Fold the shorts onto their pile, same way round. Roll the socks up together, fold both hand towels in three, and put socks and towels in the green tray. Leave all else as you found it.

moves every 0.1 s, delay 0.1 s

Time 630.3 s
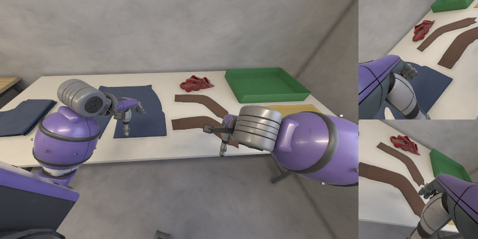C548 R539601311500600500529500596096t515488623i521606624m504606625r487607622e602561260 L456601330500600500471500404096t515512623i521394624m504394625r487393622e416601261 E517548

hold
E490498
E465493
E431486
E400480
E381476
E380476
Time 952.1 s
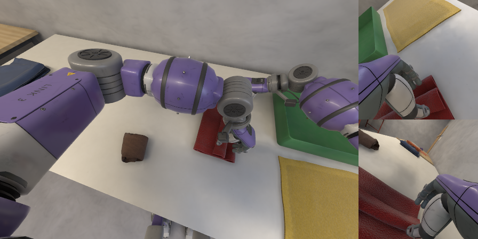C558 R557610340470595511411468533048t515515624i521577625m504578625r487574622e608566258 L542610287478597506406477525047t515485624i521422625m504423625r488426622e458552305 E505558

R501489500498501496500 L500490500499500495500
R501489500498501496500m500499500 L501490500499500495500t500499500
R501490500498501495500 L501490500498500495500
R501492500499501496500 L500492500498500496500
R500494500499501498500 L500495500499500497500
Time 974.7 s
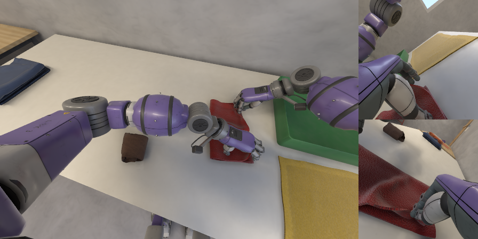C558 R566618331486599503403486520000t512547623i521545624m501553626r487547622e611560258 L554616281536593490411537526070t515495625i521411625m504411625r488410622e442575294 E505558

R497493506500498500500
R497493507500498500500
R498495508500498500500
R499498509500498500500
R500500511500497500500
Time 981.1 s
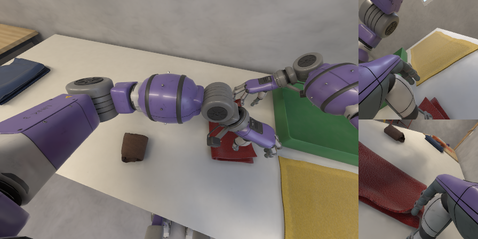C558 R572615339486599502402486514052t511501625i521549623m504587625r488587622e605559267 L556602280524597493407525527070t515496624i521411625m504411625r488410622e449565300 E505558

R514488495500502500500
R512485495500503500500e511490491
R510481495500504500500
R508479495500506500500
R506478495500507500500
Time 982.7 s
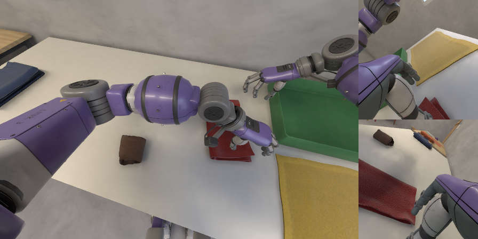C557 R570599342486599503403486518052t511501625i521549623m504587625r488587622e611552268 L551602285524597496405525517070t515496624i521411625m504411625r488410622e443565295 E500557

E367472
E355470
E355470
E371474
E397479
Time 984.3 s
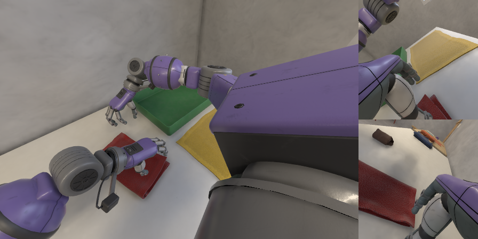C545 R440604344491599491432487427057t514502625i521564625m504584625r488584622e525557342 L478606298516597517434523428063t515492624i521414625m504414625r488414622e413567210 E442545

R471502470503502498500t501512500m500495500r500495500 L471501475498500503500t501482498i500509499m500504499r500505500
R468503468502502499500t500505500m500495500e477501497 L469501473497499503500t500498500i500503500m500503500r500503500
R467503467502502498500t500505500m500497500 L468502472497499502500t500493500i500506500m500505500r500503500
R468503467502502498500t500505499i500497500 L469502473497500502500t501482496i500513498m500510499
R469503467502502498500t500502500i500500501 L470502473497500502500t500503500i500501500m500501500
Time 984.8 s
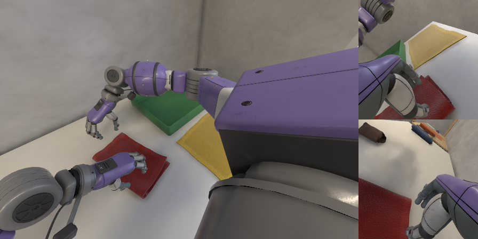C545 R426605329495600494430492429048t515514625i521577625m504578625r488579622e515558341 L463607286511598513434518427044t515481624i521423625m504421625r488422622e408564197 E442545

R468503467502502498500i500501500 L468501473497500503500i500497500
R468503468502502498500 L468501473497500503500t499513502e495487469
R468503468502502499500 L469502473496500503500
R468503467503502498500e466497485 L468502473496500503500
R469503468e466496483 L469502473497500502500
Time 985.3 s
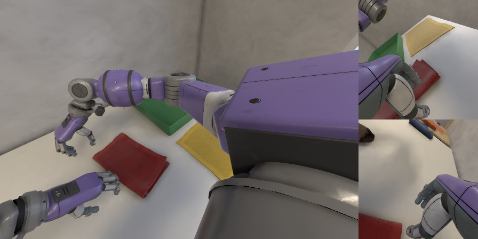C545 R409607312499600498427498432046t515516625i521578625m504578625r488579622e499559335 L447608271507599508433510426045t515483624i521423625m504423625r488422622e406559180 E442545

R470502470502501499500 L471501474497500502500
R473502472502502498500 L474501477497500502500
R479503478 L479502482498500502500
R485502484501501499500 L484501487
R492500492 L491500493499499501500
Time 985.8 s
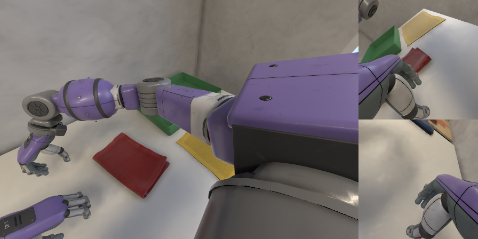C545 R394609296503600502425503434047t515516625i521578625m504578625r488579622e481558323 L431609257503600504433505426046t515484624i521423625m504423625r488422622e407556166 E442545

R497499497
L501500500499500500500
hold
hold
B498498500
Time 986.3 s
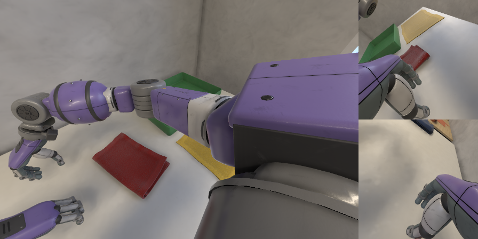C545 R392609294503600502425504434047t515516625i521578625m504578625r488579622e480558323 L430609256502600503433503425046t515484624i521423625m504423625r488422622e407555165 E442545

B496495500
R501500501 B493491500
L501500501 B489488500
B486484500
B484480500
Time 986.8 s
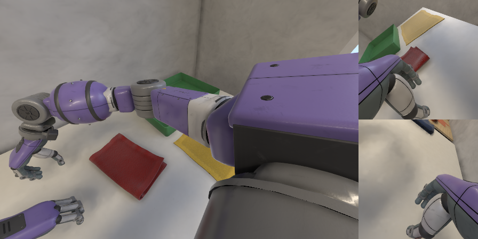C545 R392609295503600502425504434047t515516625i521578625m504578625r488579622e481558323 L430609256502600502433503425046t515484624i521423625m504423625r488422622e408555166 E442545

B481477500
B478474500
B476471500
B475469501
B473467501
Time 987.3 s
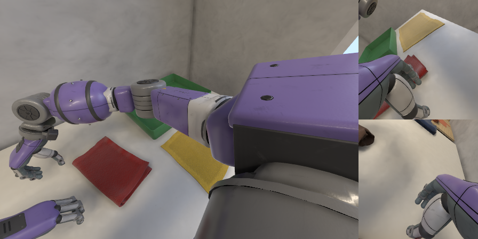C545 R392609295503600502425504434047t515516625i521578625m504578625r488579622e482558324 L430609256502600503433504425046t515484624i521423625m504423625r488422622e409556167 E442545

B471465500
B469463500
B469462500
B468461501
B467461501
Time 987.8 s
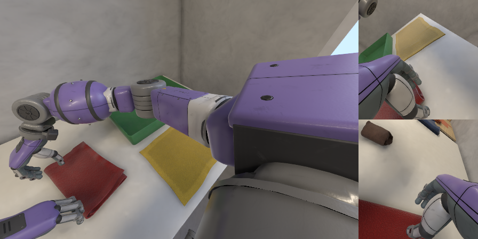C545 R392609295503600502425504434047t515516625i521578625m504578625r488579622e480558323 L430609256502600503433503425046t515484624i521423625m504423625r488422622e407556166 E442545

B467460501
B467460500
B468461500
B468461500
B469462500
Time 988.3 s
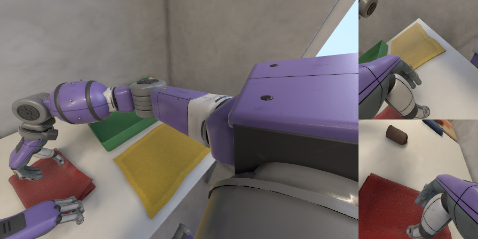C545 R392609294503600502425504434047t515516625i521578625m504578625r488579622e482558323 L430609256502600502433503425046t515484624i521423625m504423625r488422622e409556166 E442545

B470464500
B472466501
B473468501
B476471500
B478474500
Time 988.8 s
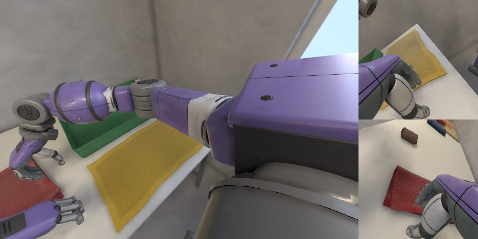C545 R392609294503600502425504434047t515516625i521578625m504578625r488579622e480558323 L430609256502600502433503425046t515484624i521423625m504423625r488422622e407556165 E442545

B480476500
B482479500
B486483500
B488486501
B491489501
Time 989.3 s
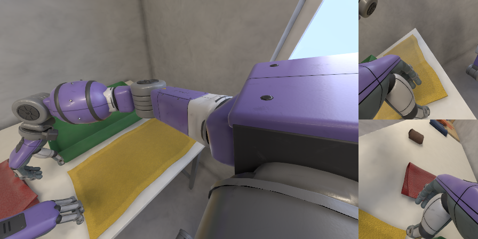C545 R392609294503600502425503434047t515516625i521578625m504578625r488579622e480558323 L430609256502600502433503425046t515484624i521423625m504423625r488422622e407556166 E442545

B494493500
hold
hold
hold
hold
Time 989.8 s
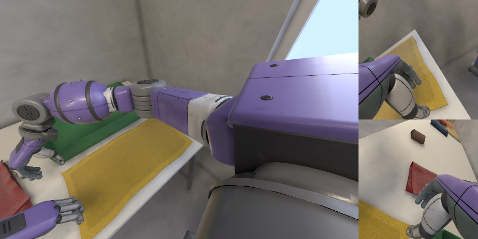C545 R392609294503600502425504434047t515516625i521578625m504578625r488579622e480558323 L430609256502600502433503425046t515484624i521423625m504423625r488422622e407556166 E442545

hold
hold
hold
E501500
E514503
E540510
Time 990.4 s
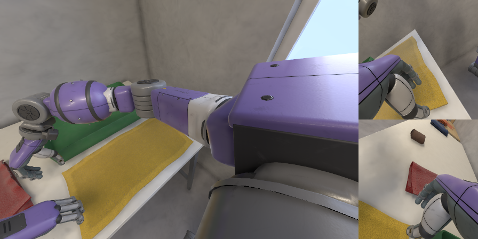C545 R393609296503600502424504435047t515516625i521578625m504578625r488579622e481558323 L430609257502600502433503426046t515484624i521423625m504423625r488422622e406555167 E443545

E574518
E604525
E623529
E626530
E612527
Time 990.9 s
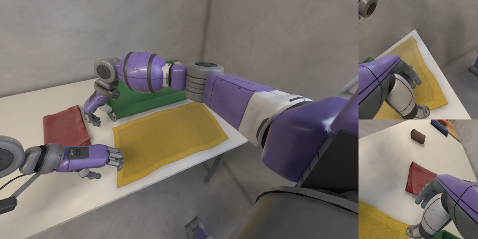C552 R439606341504600501402504480047t515516625i521578625m504578625r488579622e529555321 L453606288503600501405503469046t515484624i521423625m504423625r488422622e388553222 E472552

E581519
hold
hold
hold
hold
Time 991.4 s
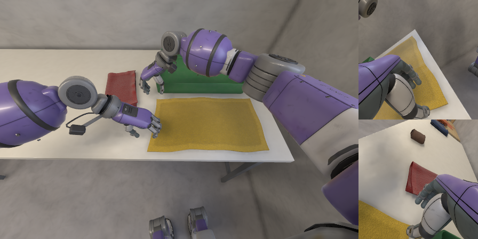C556 R472605354504600500400504508047t515516625i521578625m504578625r488579622e553554310 L471605300503600500400503496046t515484624i521423625m504423625r488422622e390552254 E488556

hold
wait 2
R500506500 L500506500
R500512500500499499500 L500512499500500499500
R500520501 L499520499500501499500
R500526502500499499500 L498526500500501499500
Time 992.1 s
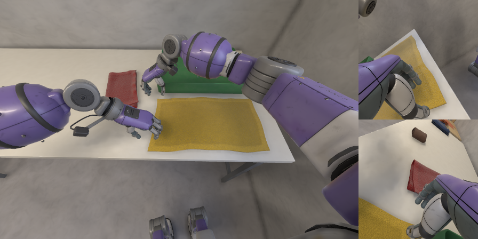C556 R473610354504600499400505508047t515516625i521578625m504578625r488579622e552556310 L471610300504600500400504497046t515484624i521423625m504423625r488422622e390554253 E488556

R500530501500499498500 L499529499500501498500
R500528501500499498500 L499528499
R499523500500499499500 L499523499500501499500
R500515501 L500516500
R500508500500499500500 L500508500501500499500
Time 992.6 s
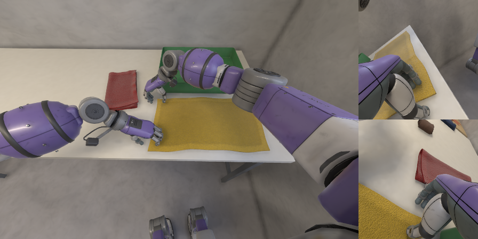C556 R473622355507600499400507506047t515516625i521578625m504578625r488579622e548561308 L470622299507600500400507499046t515484624i521423625m504423625r488422622e392560252 E488556

R500503500
hold
hold
Rt500505499i500496500m500495500r500495500 Lt500495500i500504500m500505500r500505500
R500502500500500500500t500505499 L500502499499500501500
Rt500505500i500496500r500495500 Li500504500m500505500r500505500
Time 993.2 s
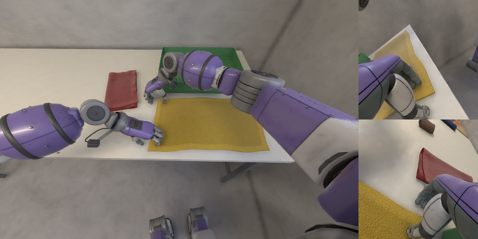C556 R473623355506600499400506505043t515518624i521576625m504575625r488576622e547562308 L470623300507600501400507498043t515483624i521424625m504425625r488424622e392561252 E488556

R501502500500500500500t500504500i500496500m500495500r500495500 L501502500t500495500i500504500m500505500r500505500
R502502500500500501500i500496500m500495500r500495500 L501502500500500501500i500504500m500505500r500505500
Rt500504500i500496500r500495500 Lt500496500i500504500m500505500r500505500
Rt500504500i500496500m500495500r500495500 Lt500495500i500504500m500505500r500505500
R500502500500500500500t500504500i500496500m500495500r500495500 L499502500500500501500t500495500i500504500m500505500r500505500
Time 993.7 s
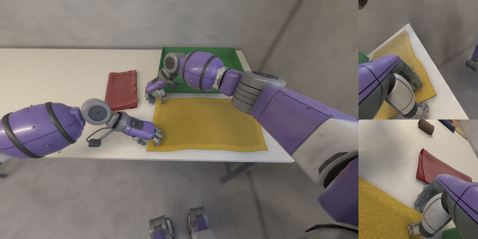C556 R473623355505600499400505505032t515522624i521571625m504568625r488569622e548563308 L471623300505600500400505498032t515478624i521430625m504431625r488432622e392561253 E488556

R500502500500500501500t500504500i500496500r500495500 Lt500495500i500504500m500505500r500505500
Rt500505500i500496500m500495500r500495500 Lt500495500i500504500m500505500r500505500
Ri500496500m500495500r500495500 L499502499499500501500t500495500i500504500m500505500r500505500
Rt500505500i500496500m500495500r500495500 Lt500495500i500504500m500505500r500505500
R500503500t500506500i500496500m500495500r500495500 Lt500495500i500504500m500505500r500505500
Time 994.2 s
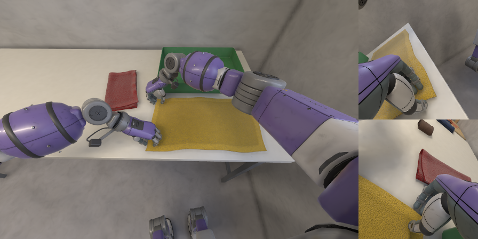C556 R473623355504600499400504505021t515526625i521565625m504560625r488560622e548563308 L471623299504600500400504498018t515470625i521436625m504438625r488440622e392560253 E488556

Rt500506500i500496500m500495500r500495500 Lt500495500i500504500m500505500r500505500
Rt500507499i500496500m500495500r500495500 Lt500495500i500504500m500505500r500506500
R500503500t499507499i500496500m500495500r500495500 Lt500494500i500504500m500505500r500506500
Rt499507499i500496500m500494499r500495500 Lt500494500i500504500m500505500r500506500
Rt499506500i500495500m500494500r500495500 Lt500493499i500504500m500505500r500506499
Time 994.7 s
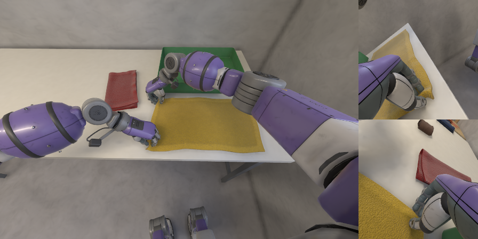C556 R473623355504600499400504505011t516531625i521560625m504554626r488553622e548563308 L471623299504600500400504499007t515465625i521442625m504444625r488448622e392560253 E488556

Rt499501500i500495500m500494500r500495500 Lt500492499i500504500m500505500
Ri500495500m500495500r500496500 Lt500493499i500505500m500501499
Ri500494500 Lt500496499i500506500m500500499r500502500
Ri500494499 Li500507499
Ri500493498 Lt501488497i500505498m500504499r500501500
